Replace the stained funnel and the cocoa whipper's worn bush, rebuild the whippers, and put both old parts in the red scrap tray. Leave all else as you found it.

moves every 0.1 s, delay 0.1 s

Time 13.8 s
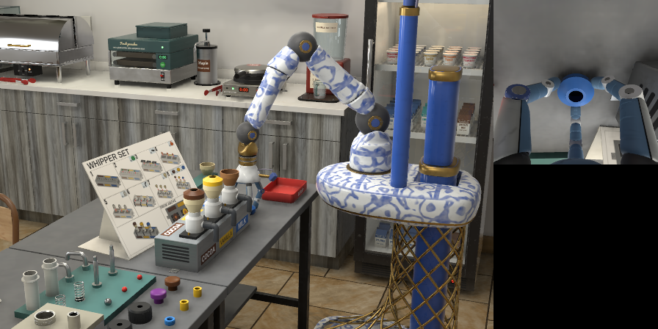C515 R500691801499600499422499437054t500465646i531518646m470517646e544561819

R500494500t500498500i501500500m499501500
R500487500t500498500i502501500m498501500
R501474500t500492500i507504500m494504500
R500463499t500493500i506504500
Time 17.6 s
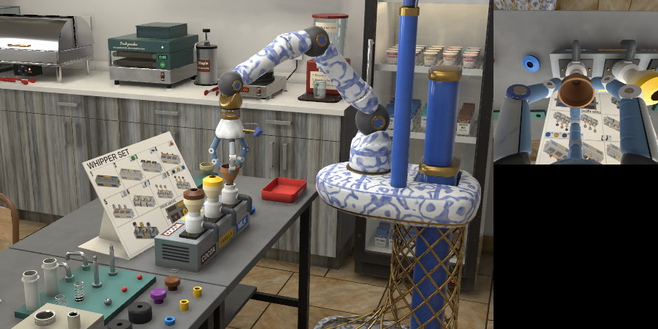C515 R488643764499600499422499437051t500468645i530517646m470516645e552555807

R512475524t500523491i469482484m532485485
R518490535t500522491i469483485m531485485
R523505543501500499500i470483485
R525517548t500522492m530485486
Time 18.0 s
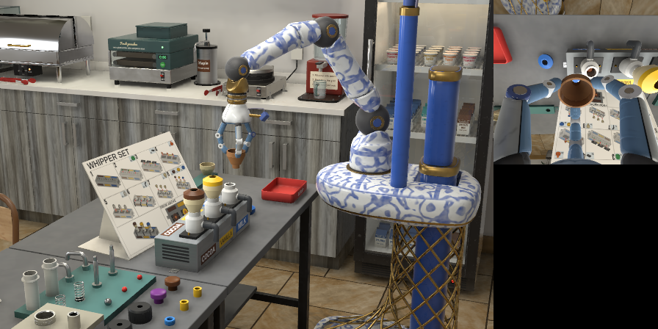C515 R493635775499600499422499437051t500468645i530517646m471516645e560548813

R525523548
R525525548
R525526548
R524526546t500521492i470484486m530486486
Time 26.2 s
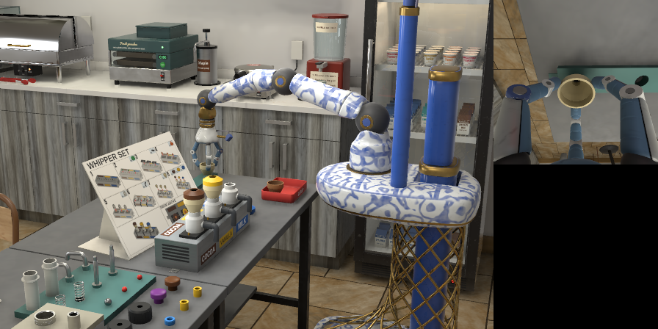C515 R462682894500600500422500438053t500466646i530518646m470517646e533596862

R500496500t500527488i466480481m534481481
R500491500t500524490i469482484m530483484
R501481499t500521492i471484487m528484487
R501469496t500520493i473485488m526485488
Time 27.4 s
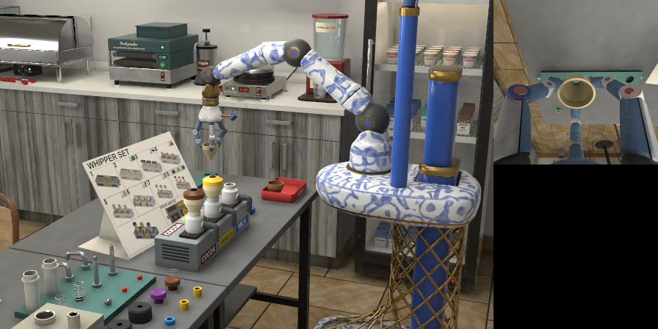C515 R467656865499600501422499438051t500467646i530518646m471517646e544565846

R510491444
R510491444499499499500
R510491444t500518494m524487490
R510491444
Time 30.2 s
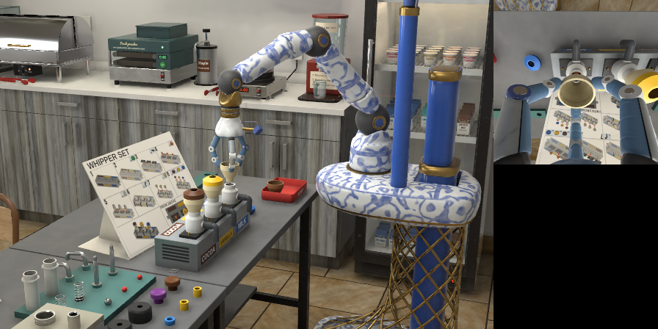C515 R487643763500600500422500437052t500467646i530518646m471517646e553555805

R500503500
R500504501
R501504501
R501505501
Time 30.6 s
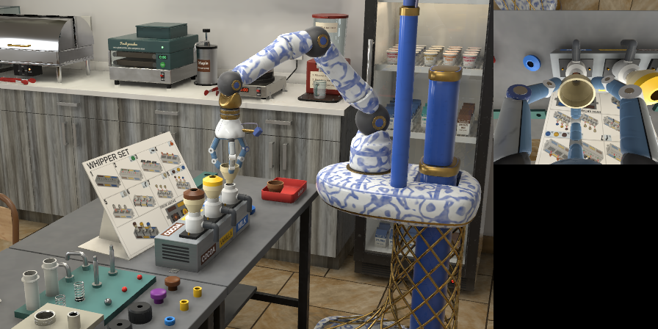C515 R487645764500600500422500437052t500467646i530518646m471517646e553555805

R500505500
R500505500
R500505500
R500505500
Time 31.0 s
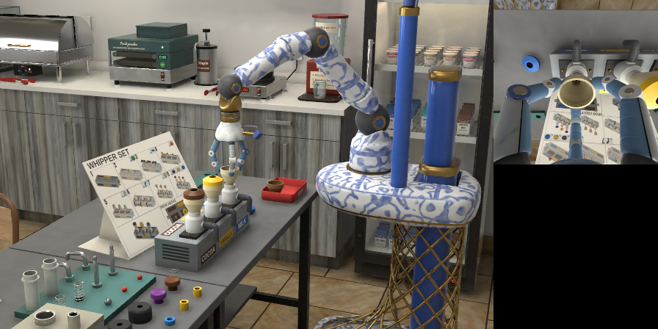C515 R488647764500600500422500437052t500467646i530518646m471517646e552556805

R500505500
R500505500
R500504500
hold
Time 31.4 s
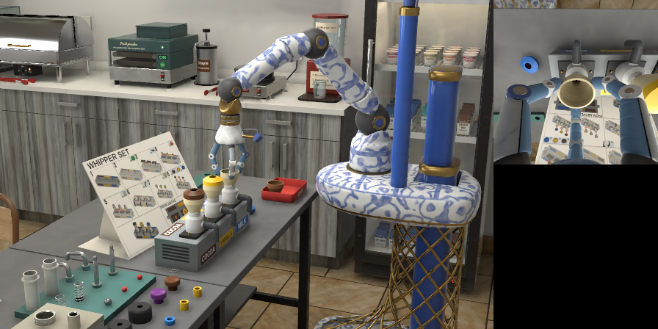C515 R488649764500600500422500437052t500467646i530518646m471517646e552556805

hold
R500500500t500509497i487493496m512494496
Rt500499500i499500500m501500500
R500499500i501500500m499500500
R500498500t500499500i501501500m499501500
R501493500t500499500i501501500m499501500
R501487501t500498500i502501500m498501500
R502480506t500492500i507504500m493504500
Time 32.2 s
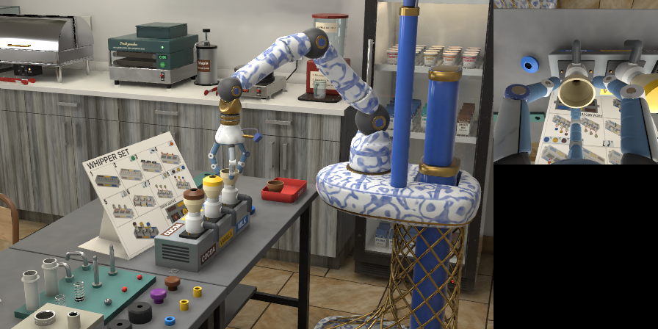C515 R488648763500600500422500437057t500465646i532519646m469518646e552556805

R504476512i505503500
R510483525
R514495538m498501500
R517507547
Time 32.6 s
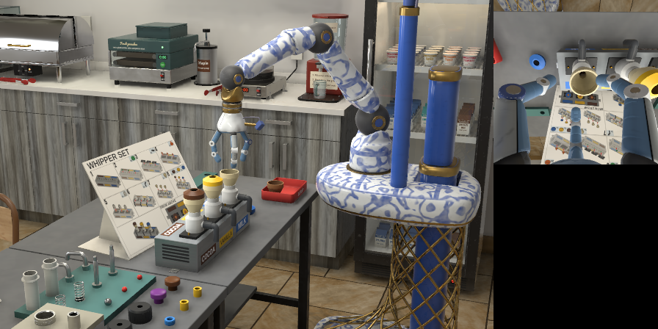C515 R490640769499600500422500437070t500457646i538522646m463522646e557552809

R517517549
R516527545
R514535539
R512543532
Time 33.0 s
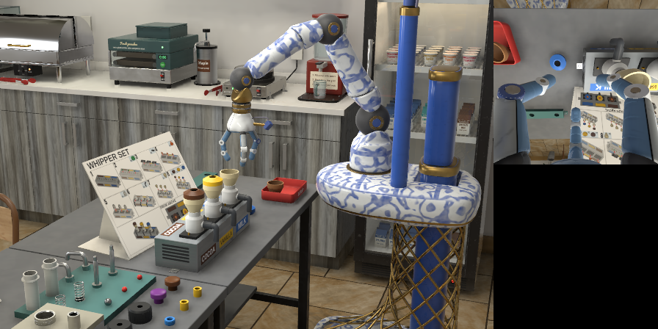C515 R496647788499600500422499437071t500457646i538522646m462522646e564546816

R509548525
R506551517
R504549511
R502542506
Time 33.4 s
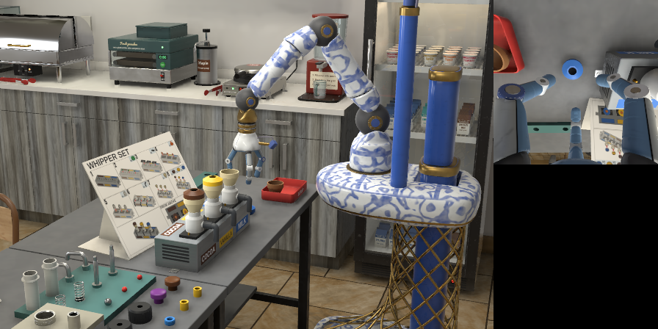C515 R500666799500600500422500437071t500457646i538522646m462522646e558549819

R501532502
R501522500
R500513500
R500506501
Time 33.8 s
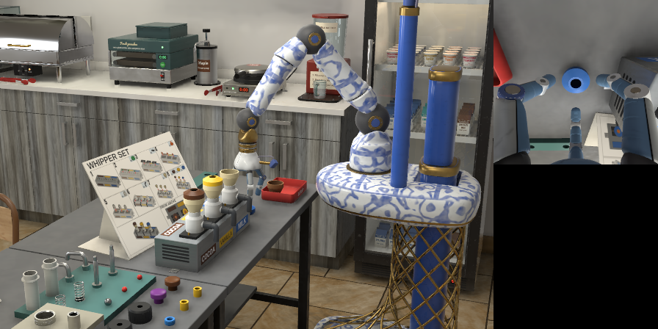C515 R501681801500600500422500437071t500457646i538522646m462522646e550555819

hold
hold
hold
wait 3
R499504500
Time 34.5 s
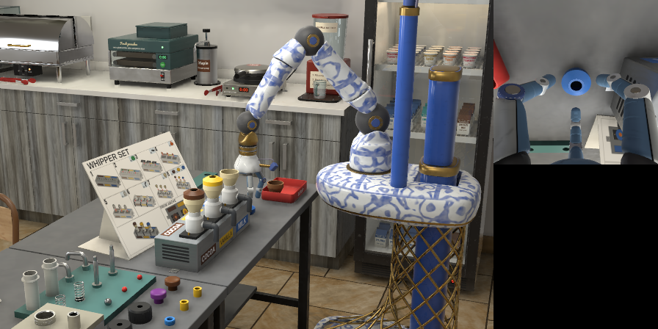C515 R501682801500600500422500437071t500457646i538522646m462522646e549556818

R498509500
R498515500
R499518500499501500500
R500515500
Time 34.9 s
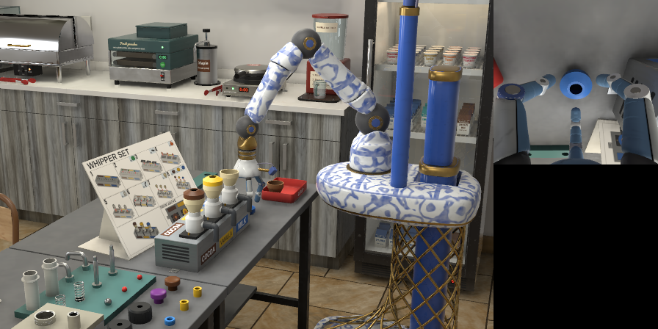C515 R500687801500600500422500437071t500457646i538522646m462522646e547558818

R500510500500500500500
R500504500
hold
hold
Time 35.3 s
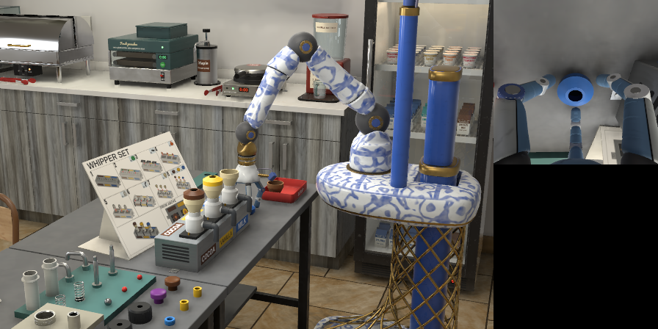C515 R500691801500600500422500438071t500457646i538522646m462522646e544561818

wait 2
Rt500505500i495497500m505497500
Rt500510500i491495500m509495500
Rt500508499i489493498m511493498
Rt500500501i499499500m501499500
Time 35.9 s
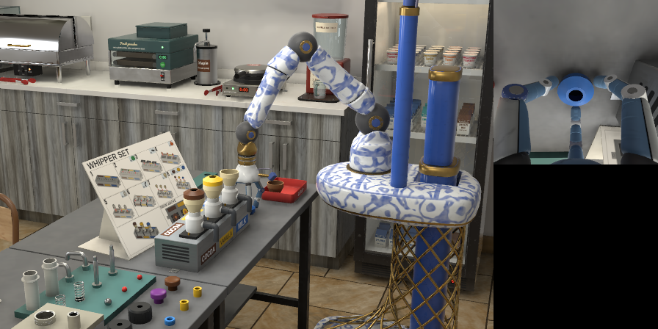C515 R500691801500600500422500438058t500464646i532519646m468519646e544561818

Rt500502500i497498500m502499500
Rt500517495i480489493m520489493
Rt500530488i465480481m536480481
Rt500533485i461477475m539477475
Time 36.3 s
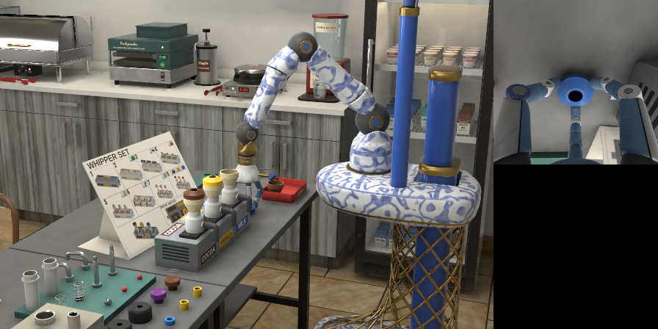C515 R500691801500600500422500438051t500466646i529517646m471517646e544561818

R500497500t500528488i466480480m534480480
R500492500t500523491i471483485m530483485
R500481500t500520493i475485488m526486488
R500468499t500518494i478486490m524487490
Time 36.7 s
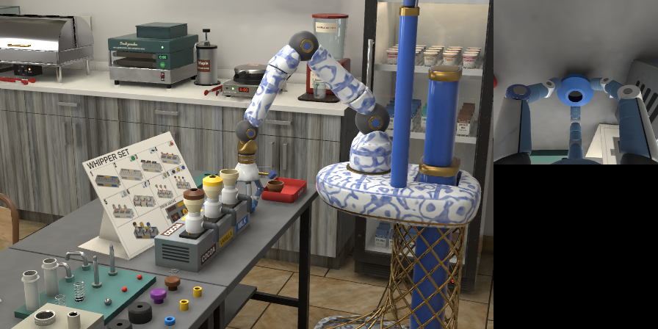C515 R500688801500600500422500438050t500467646i528517646m471516646e545560818

R500457498t500517495i479487491m522488491
R499449496t500516494i480488491m521489491
R497445492t500516495i481488492m521489492
R496444487t500515495i482489492m520490492
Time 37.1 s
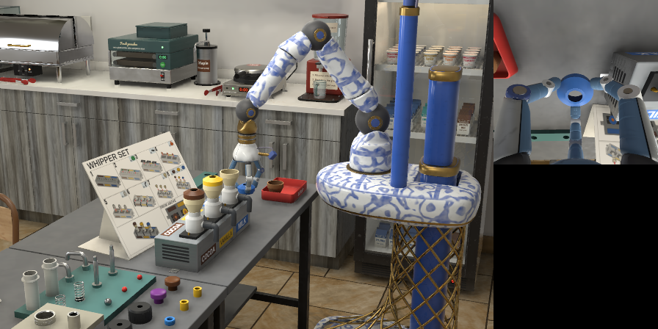C515 R500670800500600500422499438051t500466646i528516646m471516646e555552819

R493446481
R491450474i482489493m519490493
R488456466
R485464458
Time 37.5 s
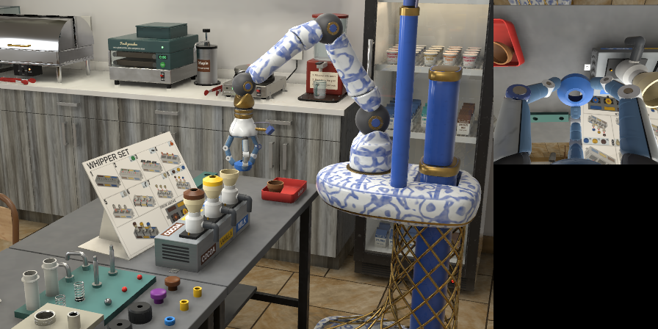C515 R497648791500600500422499438051t500466646i529516646m471517646e564546818

R483475453
R483482452
R485490457
R488499465
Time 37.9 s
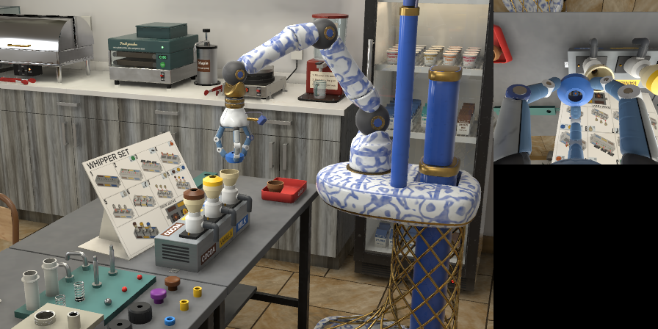C515 R490638772500600500422500438051t500466646i529516646m471517646e559550811

R492506477
R496509489
R499507497
R500503500
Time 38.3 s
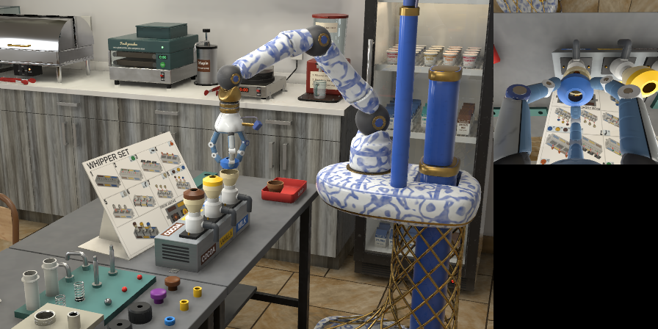C515 R487640763500600500422500438051t500466646i529516646m471517646e553554806

hold
hold
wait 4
R500501500
R500502500
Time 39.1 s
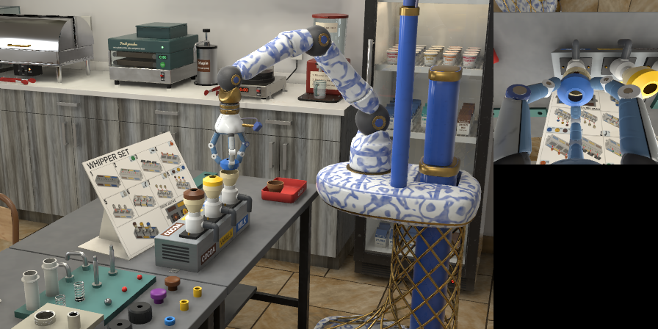C515 R487641763500600500422500438051t500466646i529516646m471517646e553554806

R500503500
R499504499
R499504499
R500505500
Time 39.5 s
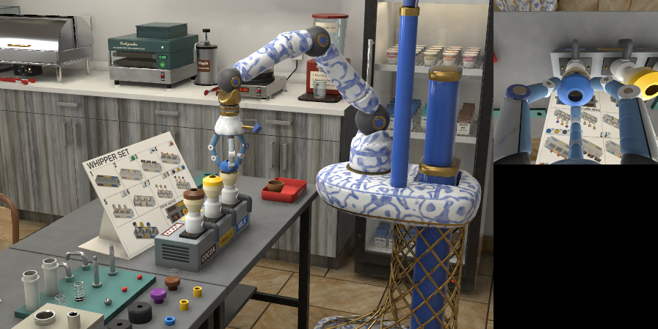C515 R487642763500600500422500438051t500466646i529516646m471517646e553555806

R501505500
R500505500
R500504500
R500504500
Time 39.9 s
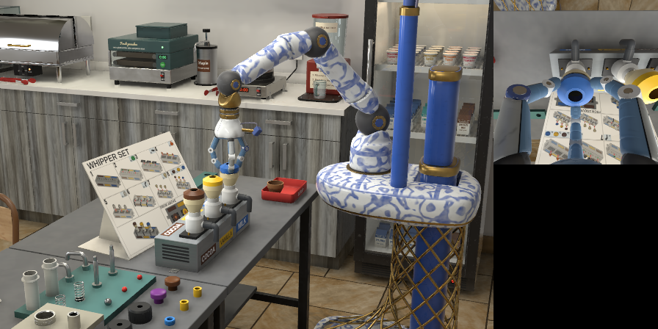C515 R487644763500600500422500438051t500466646i529516646m471517646e552555806

R500503500
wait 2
Rt500507498i490495497m510494497
R500500500t500499500i499500500m501500500
R500499500i501500500m499500500
R500498501t500499500i501501500m499501500
R500493501t500499500i501501500m499501500
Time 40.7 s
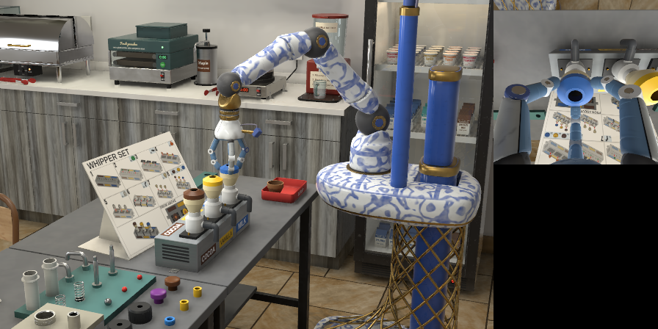C515 R487645763500600500422500438054t500464646i530517646m470517646e552556805

R501487500t500498500i502501500m498501500
R501478500t500491500i508504500m492505500
R500474500i508505500m492505500
R500477500
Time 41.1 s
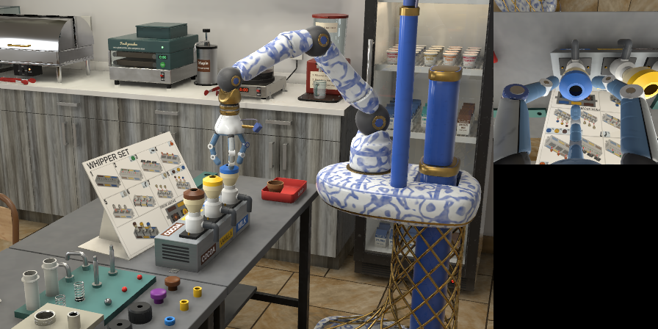C515 R487640763500600500422500438061t500461646i533519646m467519646e553554806

R500485500i503502500m497502500
R500493500
hold
hold
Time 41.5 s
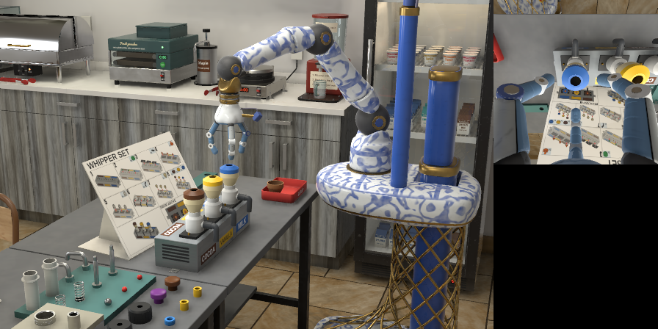C515 R487633763500600500422500438074t500455646i539522646m461523646e555553806

hold
Rt500499500
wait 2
B500501500
B499505500
B499512500
B498519500
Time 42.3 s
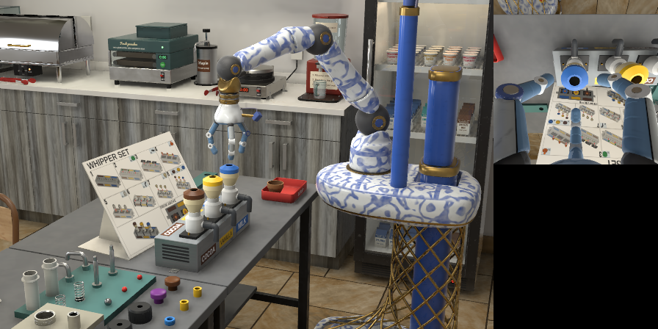C515 R487633762500600500422500438075t500454646i539522646m461523646e555553806

B497524499
B496530499
B496534500
B495539500
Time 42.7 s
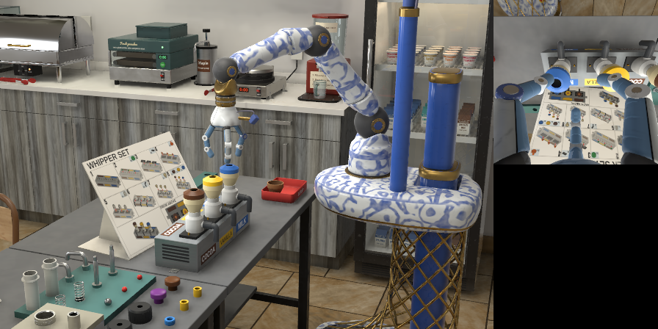C515 R484633751500600500422500438075t500454646i539522646m461523646e552553796

B495542499
B495544499
B495546499
B494546499
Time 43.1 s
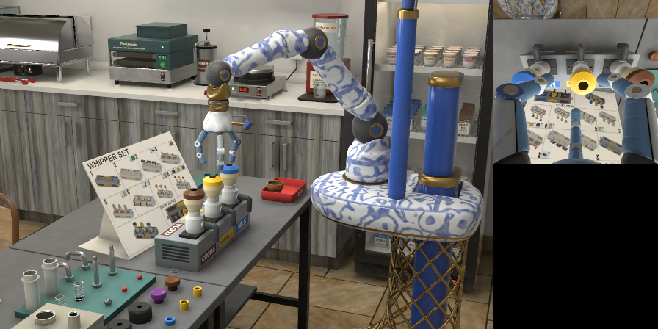C515 R479633734500600500422500438075t500454646i539522646m461523646e548553779

B494546499
B495544500
B495542500
B495538499
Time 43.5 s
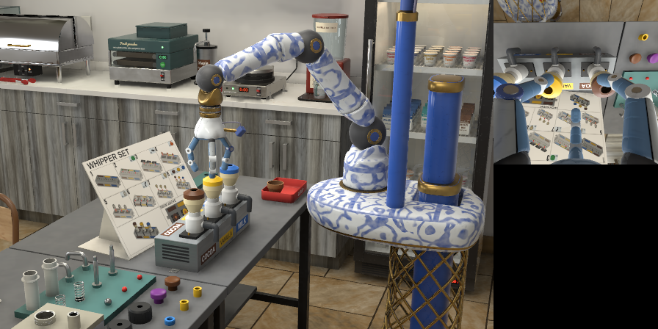C515 R474633714500600500422500438075t500454646i539522646m461523646e542553757

B496534499
B497530500
B497524500
B497518499
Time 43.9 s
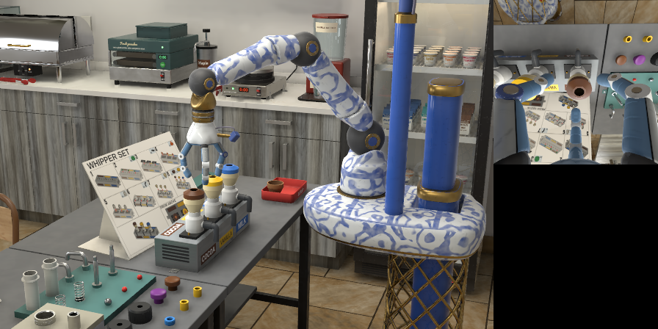C515 R471633703500600500421500438075t500454646i539522646m461523646e540553747

B499511500
hold
hold
hold
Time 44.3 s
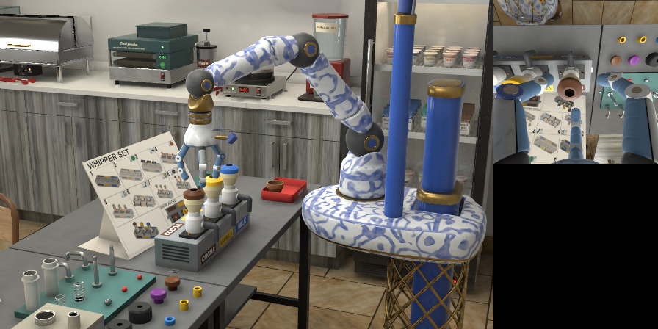C515 R470633699500600500421500438075t500454646i539522646m461523646e538553742

hold
hold
hold
hold
R498502504
